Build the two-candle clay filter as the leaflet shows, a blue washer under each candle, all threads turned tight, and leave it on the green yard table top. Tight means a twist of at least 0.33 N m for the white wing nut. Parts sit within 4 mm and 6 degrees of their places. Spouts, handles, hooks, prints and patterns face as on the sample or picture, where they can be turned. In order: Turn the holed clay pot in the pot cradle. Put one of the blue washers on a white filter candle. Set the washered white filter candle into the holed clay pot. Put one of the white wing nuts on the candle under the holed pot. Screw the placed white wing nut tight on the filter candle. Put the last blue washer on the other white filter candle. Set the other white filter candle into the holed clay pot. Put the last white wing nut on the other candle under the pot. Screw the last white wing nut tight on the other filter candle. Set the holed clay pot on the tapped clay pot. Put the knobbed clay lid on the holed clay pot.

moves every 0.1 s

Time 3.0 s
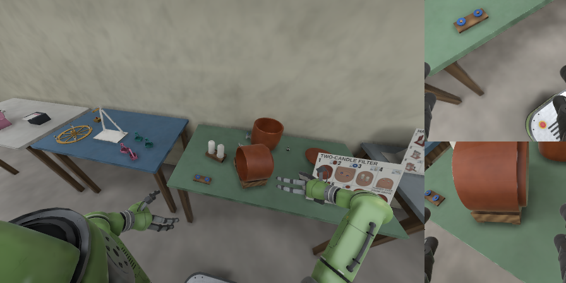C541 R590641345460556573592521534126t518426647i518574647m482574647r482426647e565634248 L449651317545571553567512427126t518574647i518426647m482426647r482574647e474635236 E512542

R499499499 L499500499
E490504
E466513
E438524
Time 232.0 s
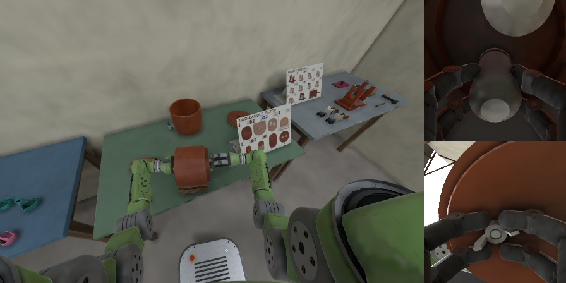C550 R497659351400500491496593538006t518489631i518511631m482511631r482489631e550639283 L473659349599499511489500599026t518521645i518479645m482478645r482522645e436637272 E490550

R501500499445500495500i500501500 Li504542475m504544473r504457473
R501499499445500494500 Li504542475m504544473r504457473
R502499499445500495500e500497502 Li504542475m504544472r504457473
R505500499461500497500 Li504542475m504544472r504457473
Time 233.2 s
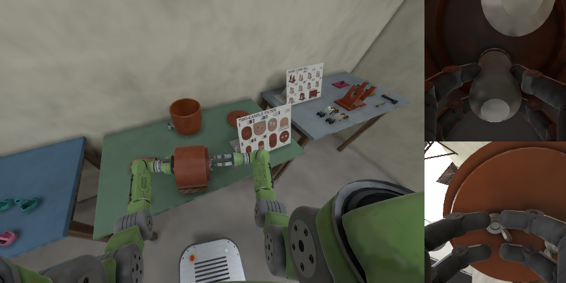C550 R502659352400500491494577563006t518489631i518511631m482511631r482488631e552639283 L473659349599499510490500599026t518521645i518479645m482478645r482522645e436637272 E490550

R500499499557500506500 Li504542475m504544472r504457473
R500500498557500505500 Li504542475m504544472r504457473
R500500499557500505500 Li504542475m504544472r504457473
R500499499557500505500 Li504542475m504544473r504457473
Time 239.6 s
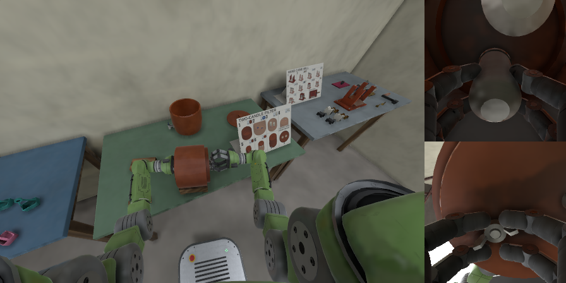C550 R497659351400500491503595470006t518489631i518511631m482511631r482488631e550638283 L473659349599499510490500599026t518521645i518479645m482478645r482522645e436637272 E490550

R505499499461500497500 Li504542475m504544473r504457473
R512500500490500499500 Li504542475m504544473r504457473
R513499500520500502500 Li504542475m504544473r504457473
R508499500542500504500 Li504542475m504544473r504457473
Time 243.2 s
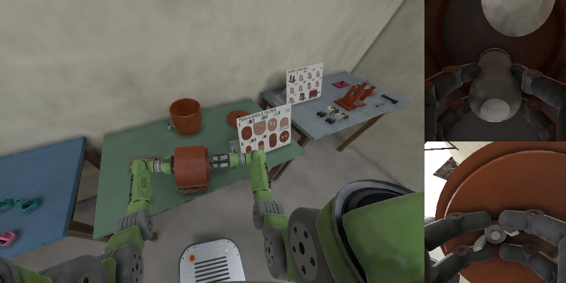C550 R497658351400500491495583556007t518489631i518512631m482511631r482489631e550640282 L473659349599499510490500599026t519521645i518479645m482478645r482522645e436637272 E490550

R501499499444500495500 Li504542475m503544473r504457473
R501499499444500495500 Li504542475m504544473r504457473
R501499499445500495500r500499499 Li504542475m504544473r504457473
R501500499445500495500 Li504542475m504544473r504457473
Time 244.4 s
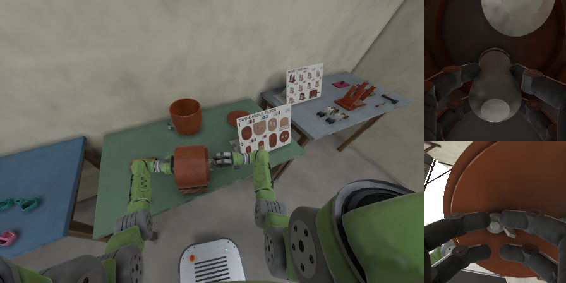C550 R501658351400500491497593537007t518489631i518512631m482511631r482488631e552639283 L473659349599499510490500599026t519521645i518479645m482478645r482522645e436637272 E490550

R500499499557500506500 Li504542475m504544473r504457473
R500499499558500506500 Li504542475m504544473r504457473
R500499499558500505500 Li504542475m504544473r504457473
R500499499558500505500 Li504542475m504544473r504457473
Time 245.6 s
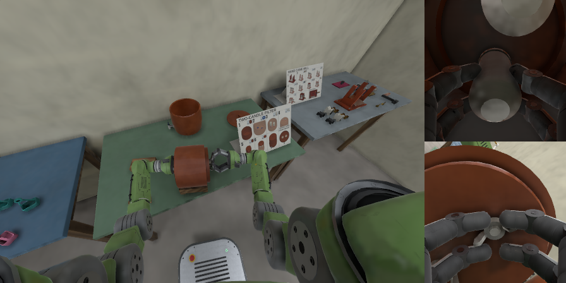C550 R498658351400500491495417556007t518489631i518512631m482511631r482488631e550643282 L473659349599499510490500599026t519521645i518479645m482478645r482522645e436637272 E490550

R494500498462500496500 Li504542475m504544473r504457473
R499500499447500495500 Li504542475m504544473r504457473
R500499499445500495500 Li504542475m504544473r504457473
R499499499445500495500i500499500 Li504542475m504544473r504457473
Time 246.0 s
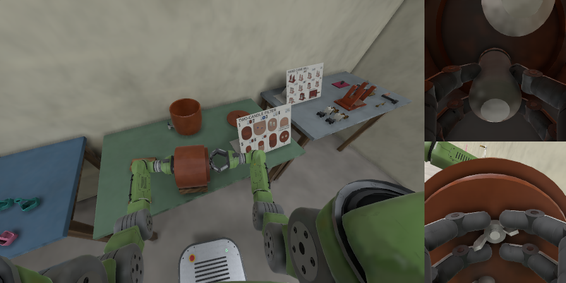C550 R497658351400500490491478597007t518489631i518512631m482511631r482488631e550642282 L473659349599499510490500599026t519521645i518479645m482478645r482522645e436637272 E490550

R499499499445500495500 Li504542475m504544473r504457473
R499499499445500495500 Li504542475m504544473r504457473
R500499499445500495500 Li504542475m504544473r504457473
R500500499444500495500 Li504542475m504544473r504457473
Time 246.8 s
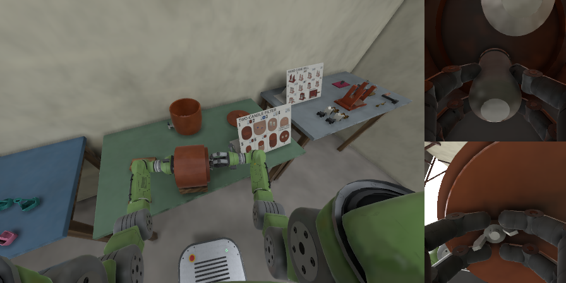C550 R497658351400500490498598519006t518489631i518511631m482511631r482488631e550640282 L473659349599499510490500599026t519521645i518479645m482478645r482522645e436636273 E490550

R501499499444500495500i500501500 Li504542475m504544473r504457473
R501500499445500495500i500501499r500501500 Li504542475m504544473r504457473
R501499499448500495500 Li504542475m504544473r504457473
R501499499467500497500 Li504542475m504544473r504457473
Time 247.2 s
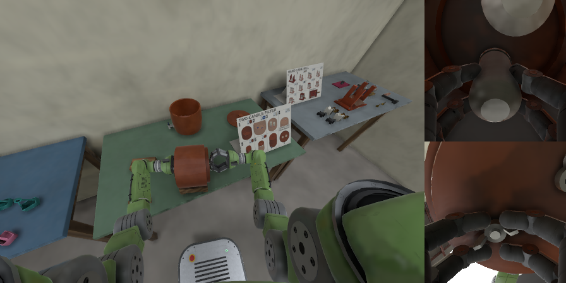C550 R497658351400500491505584447007t518489631i518512630m482511631r482489631e550638283 L473659349599499510490500599026t519521645i518479645m482478645r482522645e436636273 E490550

R501499499487500498500r500500499 Li504542475m504544473r504457473
Li504542475m504544473r504457473
Ri500499500 Li504542475m504544473r504457473
R502499499502500501500 Li504542475m504544473r504457473
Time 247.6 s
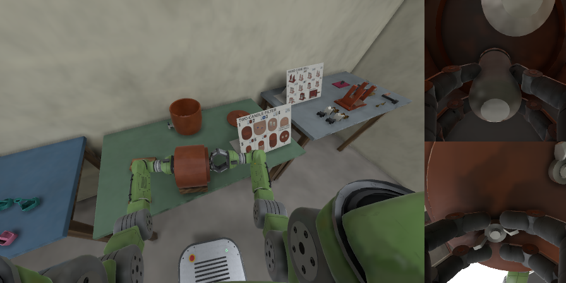C550 R497658351400500491506582443007t518489631i518512630m482511631r482489630e550638283 L473659349599499510490500599026t519521645i518479645m482478645r482522645e436636273 E490550

R508499500509500501500 Li504542475m504544473r504457473
R514500500518500502500i500499500 Li504542475m504544473r504457473
R511500500534500503500 Li504542475m504544473r504457473
R505500499549500504500 Li504542475m504544473r504457473
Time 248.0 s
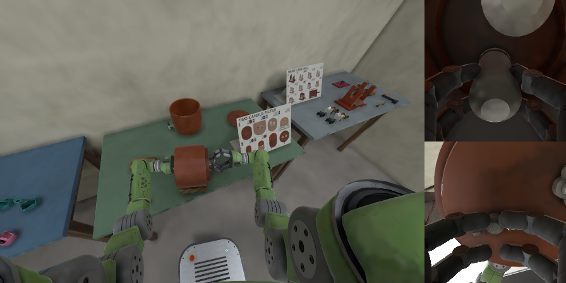C550 R501658351400500491502597476006t518489631i518511630m482511631r482489630e551638283 L473659349599499510490500599026t519521645i518479645m482478645r482522645e436636272 E490550

R501499499556500505500 Li504542475m504544473r504457473
R500499499557500506500 Li504542475m504544473r504457473
R500499499558500506500 Li504542475m504544473r504457473
R500499499558500505500 Li504542475m504544473r504457473
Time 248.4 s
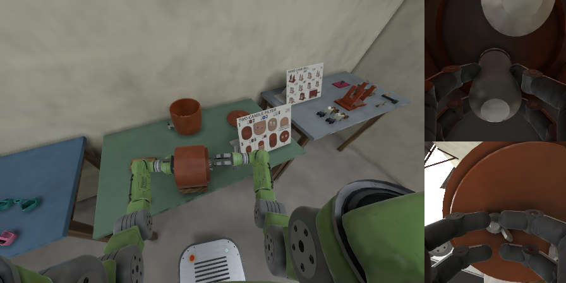C550 R501658351400500491495583555006t518489631i518511630m482511631r482489630e552640283 L473659349599499510490500599026t519521645i518479645m482478645r482522645e436636273 E490550

R500499499558500505500 Li504542475m504544473r504457473
R500499499557500505500 Li504542475m504544473r504457473
R500499499557500506500 Li504542475m504544473r504457473
R500499499557500506500 Li504542475m504544473r504457473
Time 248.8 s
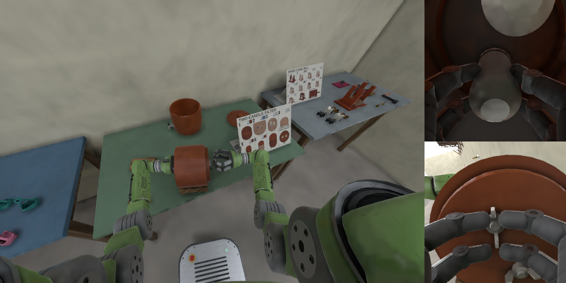C550 R501658351400500491491515598006t518489631i518511630m482511631r482489630e551641283 L473659349599499510490500599026t519521645i518479645m482478645r482522645e436636273 E490550

R500499499557500505500 Li504542475m504544473r504457473
R500499499557500505500 Li504542475m504544473r504457473
R500499499558500505500 Li504542475m504544473r504457473
R499499499555500505500 Li504542475m504544473r504457473
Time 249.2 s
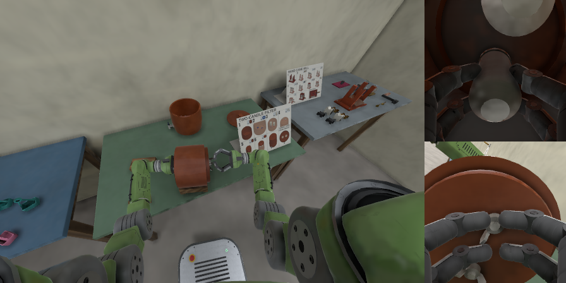C550 R501658351400500491493437578006t518489631i518511630m482511631r482489630e551642282 L473659349599499510490500599026t519521645i518479645m482478645r482522645e436636273 E490550

R492500498542500504500 Li504542475m504544473r504457473
R485500497525500502500 Li504542475m504544473r504457473
R488500497497500500500 Li504542475m504544473r504457473
R495499498472500497500r500500501 Li504542475m504544473r504457473
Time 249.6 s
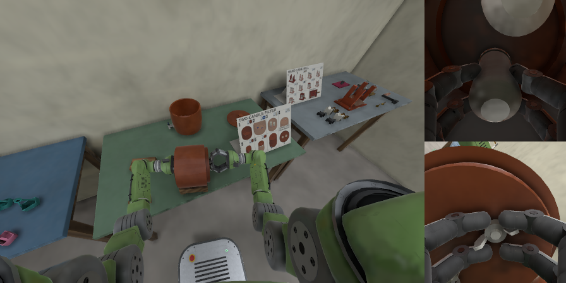C550 R497658351400500491494424564006t518489631i518511630m482511631r482489630e550643281 L473659349599499510490500599026t519521645i518479645m482478645r482522645e436636273 E490550

R500499499458500496500i500501500 Li504542475m504544473r504457473
R501499499456500496500 Li504542475m504544473r504457473
R501499499456500496500i500501501r500499501 Li504542475m504543473r504457473
R502499499461500497500 Li504542475m504543473r504457473
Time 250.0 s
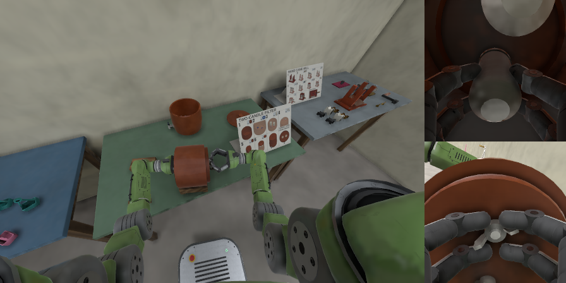C550 R497658351400500491491476597007t518489631i518511630m482511631r482489631e550642282 L473659349599499510490500599026t519521645i518479645m482478645r482522645e436636273 E490550

R508500500482500499500 Li504542475m504544473r504457473
R513499501508500501500 Li504542475m504544473r504456473
R511499500533500503500 Li504542475m504544473r504456473
R505500499549500504500 Li504542475m504544473r504456473
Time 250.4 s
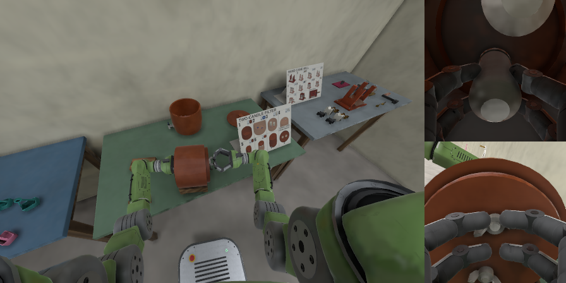C550 R501658351400500491492457590007t518489631i518512631m482511631r482488631e551642282 L473659349599499510490500599026t519521645i518479645m482478645r482522645e436636272 E490550

R501499499556500505500r500500499 Li504542475m504544473r504456473
R500498499557500505500 Li504542475m504544473r504457473
R500499499557500505500 Li505542475m504543473r504457473
R500500499558500505500 Li505542475m504543473r504457473
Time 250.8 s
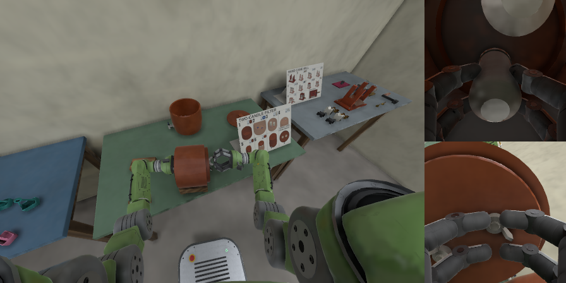C550 R501658351400500491497405530007t518489631i518512631m482511631r482488630e551643282 L473659349599499510490500599026t519521645i518479645m482478645r482522645e436636273 E490550

R500500499558500506500 Li505542475m504543473r504457473
R500499499558500506500 Li505542475m504544473r504456473
R500499499558500505500 Li505542475m504544473r504456473
R500499499557500505500 Li505542475m504544473r504456473
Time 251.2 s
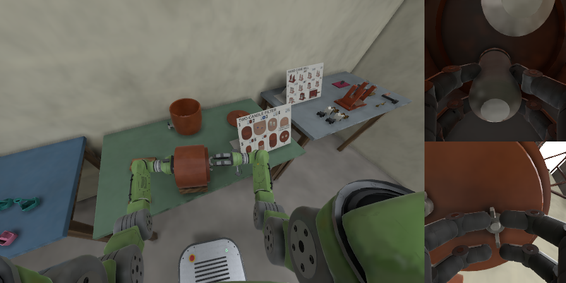C550 R501658351400500491505414449007t518489631i518512631m482511631r482488630e551643282 L473659349599499510490500599026t519521645i518479645m482478645r482522645e436636272 E490550

R500499499557500505500 Li505542475m504544473r504456473
R500499499557500505500 Li505542475m504544473r504456473
R501500499558500505500 Li505542475m504543473r504457473
R499500499555500505500 Li505542475m504543473r504457473
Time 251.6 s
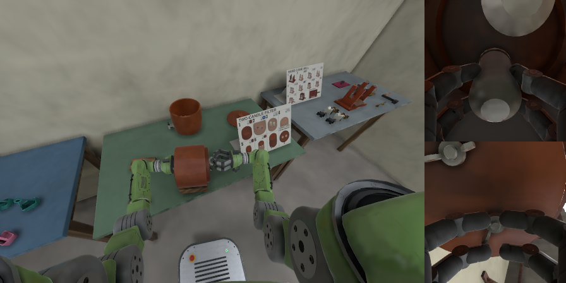C550 R501658351400500490509480403007t518489631i518512631m482511631r482488630e551644282 L473659349599499510490500599026t519521645i518479645m482478645r482522645e436636273 E490550

R492499498543500504500 Li505542475m504543473r505457473
R485499497525500502500 Li505542475m504544473r505456473
R488499497492500499500 Lt498471486i505542475m504544473r505456473
R494499498463501497500 Li505542475m504544473r505456473
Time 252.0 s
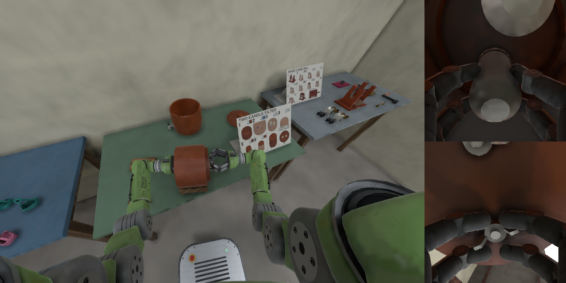C550 R497658351400500490510495401007t518489631i518512631m482511631r482489630e550644281 L473659349599499510490500599026t519521645i518479645m482478645r482522645e436636273 E490550

R498499499449501496500r500500501 Li505542475m505544473r505456473
R499499499447500495500 Li505542475m505544473r505456473
R499499499446500495500 Li505542475m505544473r505456473
R499499499446500495500 Li505542475m505544473r505456473
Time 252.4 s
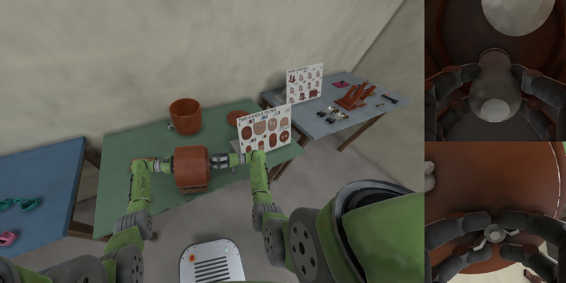C550 R496658351400500491506427432006t518489631i518511631m482511631r482489631e550644281 L473659349599499510490500599026t518521645i518479645m482478645r482522645e436636273 E490550

R499499499446500495500 Li505542475m505544473r505457473
R499499499450500496500 Li505542475m505544473r505456473
R499499499468500497500 Li505542475m505544473r505456473
Ri500501500 Li505542475m505544473r505456473
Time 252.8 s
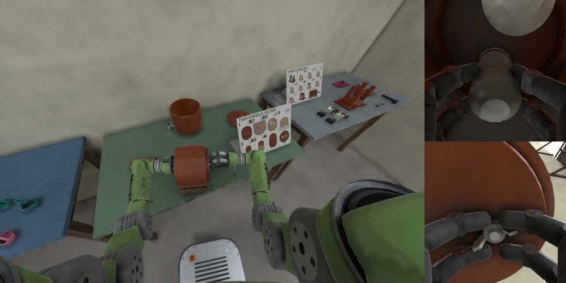C550 R496658351400500491501401483006t518489631i518511630m482511631r482488631e550643281 L473659349599500510490500599026t518521645i518479645m482478645r482522645e436636273 E490550

R499499499498500500500 Li505542475m505544473r505456473
Li505542475m505544473r505456473
R499500499496500500500 Li505542475m505544473r505457473
R500500499478500498500 Li505542475m505544473r505457473
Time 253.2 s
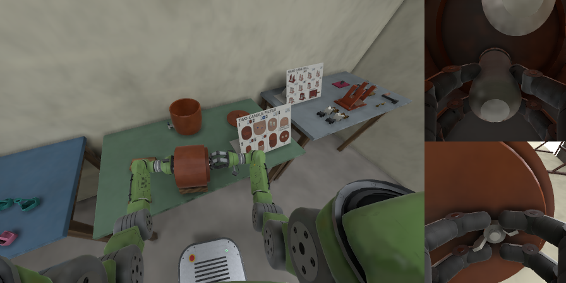C550 R496658351400500491501401489006t518489631i518511630m482511631r482488631e550643281 L473659349599500510490500599026t518521645i518479645m482478645r482522645e436636273 E490550

R499499499458499496500 Li505542475m505544473r505456473
R499499499448499495500i500501501 Li505542475m505544473r505456473
R499499499449500495500 Li505542475m505544473r505456473
R499499499467500497500i500502502 Li505542475m505544473r505456473
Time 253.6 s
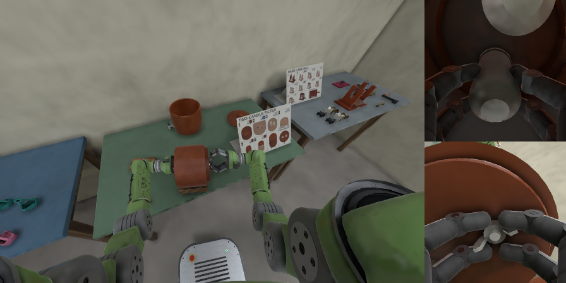C550 R496658351400500491495416554006t518489631i518511630m482511631r482489631e550642282 L473659349599500510490500599026t518521645i518479645m482478645r482521645e436636273 E490550

R499499499487500499500 Li505542475m505544473r505456473
Li505542475m505544473r505456473
Li505542475m505544473r505456473
R499499499498500499500 Li505542475m505544473r505456473
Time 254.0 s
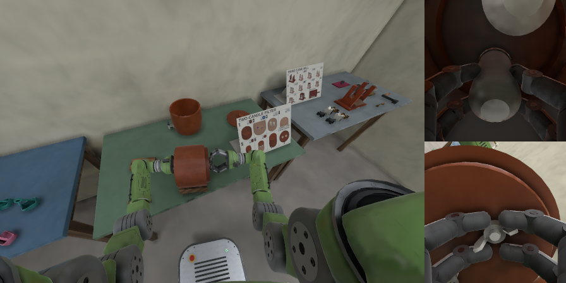C550 R496658351400500491495419559006t518489631i518511630m482511631r482489631e550642282 L473659349599500510490500599026t518521645i518479645m482478645r482521645e436636273 E490550

R499499499484500498500 Li505542475m505544473r505457473
R499499499469500497500i500502501 Li505542475m505544473r505456473
R499499499462500497500r500499500 Li505542475m505544473r505456473
R499499499460500496500i500503502 Li505542475m505544473r505456473
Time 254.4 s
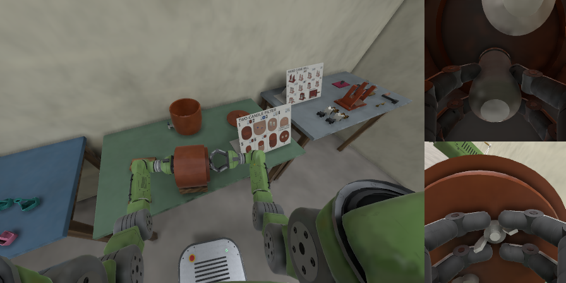C550 R496658351400500491492451587006t518489631i518511630m482511631r482489630e550642282 L473659349599500510490500599026t518521645i518479645m482478645r482522645e436636272 E490550

R499499499459500496500 L500500499i505542475m505544473r505456473
R499499499462500496500 Li505542475m505544473r505456473
R499499498475500498500 Li505542475m505544473r505456473
R499499498489500499500 Li505542475m505544473r505456473
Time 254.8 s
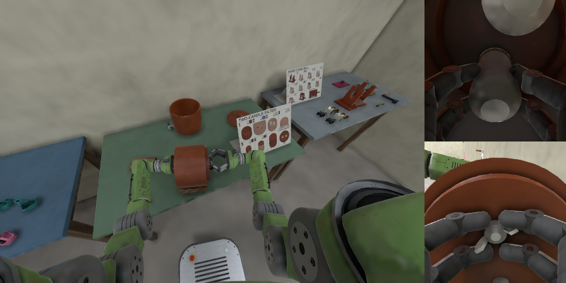C550 R496658351400499491491491599006t518489631i518511631m482511631r482490630e550641282 L473659349599500511489500599026t518521645i518479645m482478645r482522645e436636273 E490550

Li505542475m505544473r505456473
Ri500503501r500497501 Li505542475m505544473r505456473
R499499499497500499500 Li505542475m505544473r505456473
R499499499487500498500 Li505542475m505544473r505456473
R499499499475500497500r500496502 Li505542475m505544473r505456473
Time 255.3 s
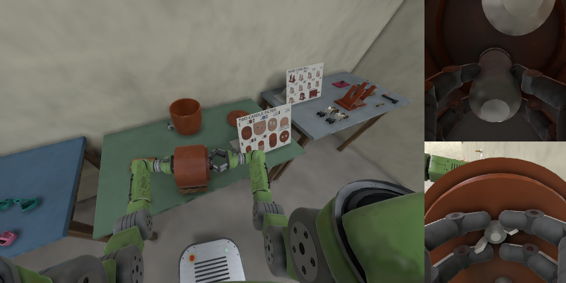C550 R496658351400500491491498600006t518489631i518511630m482511631r482490630e550641282 L473659349599500511489500599026t518521645i518479645m482478645r482522645e436636272 E490550

R499499499469500497500 Li505542475m505544473r505456473
R499499498470500497500 Li505542475m505544473r505456473
R499499498480500498500 Li505542475m505543473r505456473
Ri500503502r500495502 Li505542475m505544473r505456473
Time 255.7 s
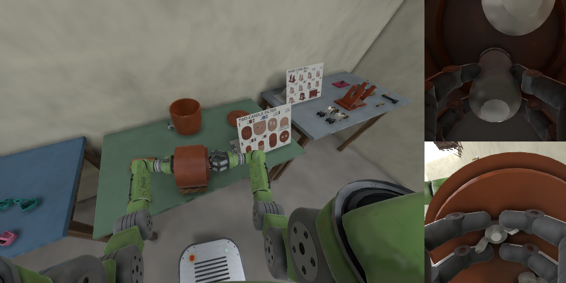C550 R496658351400500491491533594007t518489631i518512630m482511631r482490630e550640282 L473659349599500511489501599026t518521645i518479645m482478645r482522645e436636272 E490550

Li505542475m505544473r505456473
Li505542475m505544473r505456473
R499499499499500500500r500494503 Lt499478491i503534484m503535482r503465482
R500499499511500501500 Lt500492498i502512496m502513496r502487496
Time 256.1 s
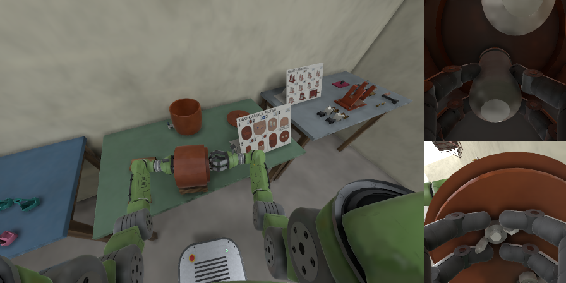C550 R496658351400500491491531595007t518489631i518512631m482511631r482490630e550640282 L473658349599500511489501599026t519521645i518479645m482478645r482522645e436636272 E490550

R501499499522500502500r500493503 Lt500501500i500500501m500500501r500500501
R505499499519500501500 Lt500501500i500499500m500499500r500501500
R508499500510500501500i500501500 Lt499502500i500499500m500499500r500501500
R507500500i500498499r500500499 Lt499502499i500499499m500499499r500501499
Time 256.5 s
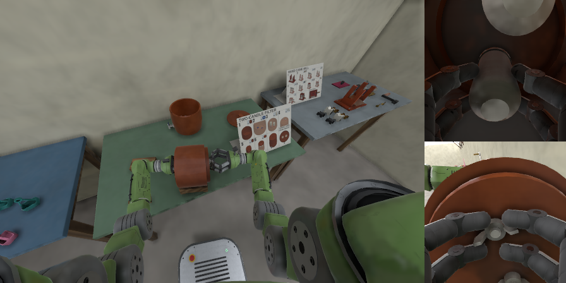C550 R498658351400500491491509599009t518489631i518514632m482511631r482484633e551641282 L473659349599499510490500599031t519523646i518476646m482475646r482524646e436636273 E490550

Rr500504498 Lt500504500i500497500m500498500r500503500
Ri500498499 Lt500504500i500497500m500497500r500503500
Rr500504499 Li500497500m500498500r500503500
R500499499e500492503 L499499499t500501500r500501500e499491503
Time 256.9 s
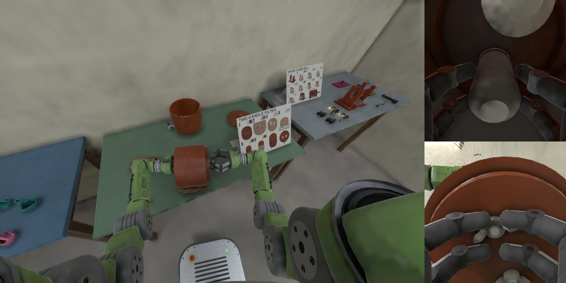C550 R499658351400500491491509599007t518489631i518512631m482511631r482487631e551641282 L473659349599499510490500599038t519527645i518473646m482472646r482527646e436636273 E490550

R503499499 L494499498
R508499500 L488499498t500501500r500501500
R512500500 L481500497t500502501i500499501m500499501
R515499501 L474499496500499500500i500498501r500502501
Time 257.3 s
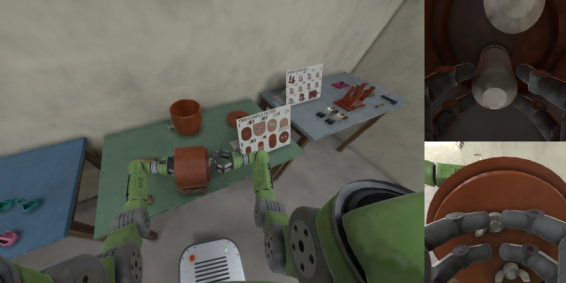C550 R502660351400500491491509599007t518489631i518512631m482511631r482489631e552640283 L467661348599499511489500599041t519529646i518472646m482472646r482528646e434635274 E490550

R519499501 L468499494500497500500m500499501
R521499501 L464499491500495500500m500499500
R523498501500501498500 L464499490498493500500
R524498501500502496500 L467500490495492499500
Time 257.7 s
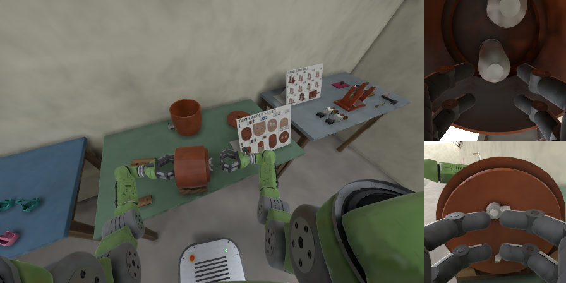C550 R511660352400501492492509599007t518489631i518512631m482511631r482489631e555639285 L452661345598499519481502598042t519529646i518471646m482471646r482530647e429635271 E490550

R523496501501503494500 L476501492490494499500
R521496501501504492500 L485501496486497499500
R519495501501505490500 L492501500483499499500
R518495501501506490500 L496502502482500499500
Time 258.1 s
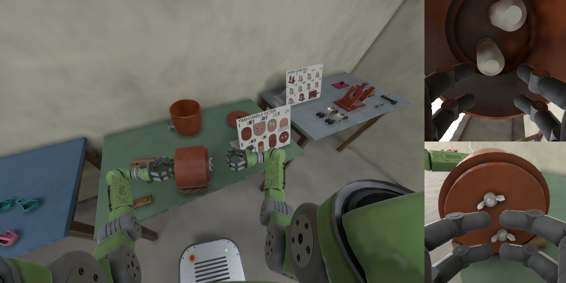C550 R519659353401512498499509600007t518489631i518512631m482511631r482489631e557639283 L446661344597502523477520595042t519529646i518471646m482470646r482530647e427635269 E490550

R518495501501507489500 L498501502481500499500
R518494501501507489500 L498501501481500500500
R518494500501507489500 L498501501481500500500
R518494500501507489500 L498501501481500499500
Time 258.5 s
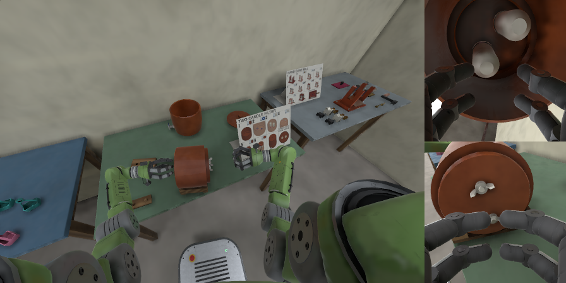C550 R527657354404527508510507599007t518489631i518512631m482511631r482489631e557639278 L445663345597508522477545586042t519529646i518471646m482470646r482530647e426634271 E490550

R517494500501507489500 L498500501481499499500
R516494500501506490500 L498501501482499500500
R513495499501505492500 L498501501486500500500
R510497499501504494500 L499500500490500500500
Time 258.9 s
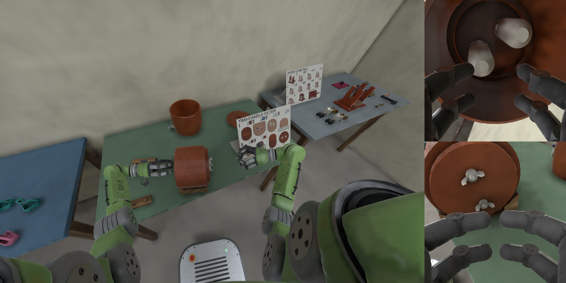C550 R534656355411541518521503598007t518489631i518512631m482511631r482489631e557639275 L444663346597512520477567571042t519529646i518471646m482470646r482530647e425632272 E490550

R506498499500502496500 L500500499494500500500
hold
R500499499500500500500
hold
hold
